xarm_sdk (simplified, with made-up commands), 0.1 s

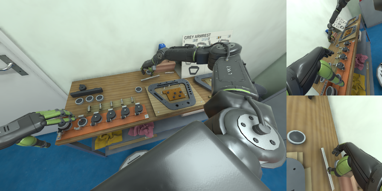R 592 -371 55, 8 -15 -99, 83 56 -2, 50, tips 15 14 124, 24 80 125, 6 79 125, -10 40 66, -22 39 59. L 335 170 197, 10 -29 -95, -33 89 -31, 96, tips 15 12 123, 21 -106 124, 4 -106 125, -13 -107 122, -28 -104 102. Base. Head -30 52. Camera 87 -38 551, 53 -31 -79, -50 -87 0
right.set_servo_cartesian([591.6, -371.4, 54.6, -178.8, 9.5, 124.3])
right.set_gripper_position(443)
right.move_thumb(15.1, 14.4, 124.4)
right.move_index(23.7, 79.6, 125.4)
right.move_middle(6.0, 79.3, 125.2)
right.move_ring(-9.7, 40.1, 65.9)
right.move_little(-21.5, 39.4, 59.3)
left.set_servo_cartesian([335.0, 169.8, 196.6, -162.2, -0.6, -159.9])
left.set_gripper_position(850)
left.move_thumb(15.0, 12.0, 123.1)
left.move_index(21.1, -105.7, 124.2)
left.move_middle(4.0, -106.2, 125.3)
left.move_ring(-12.6, -106.9, 121.5)
left.move_little(-28.2, -104.4, 102.2)
base.move(0.0, 0.0, 0.0)
head.move(-30.0, 52.1)

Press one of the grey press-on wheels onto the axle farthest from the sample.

right.set_servo_cartesian([630.5, -404.2, 48.2, -179.0, 9.9, 117.8])
right.set_gripper_position(444)
right.move_thumb(15.0, 14.3, 124.3)
right.move_index(23.7, 80.3, 125.4)
right.move_middle(6.0, 79.4, 125.2)
right.move_ring(-9.7, 40.1, 66.0)
right.move_little(-21.4, 39.4, 59.4)
left.set_servo_cartesian([335.0, 170.0, 196.4, -162.1, -0.6, -159.9])
base.move(0.0, 0.1, 0.0)
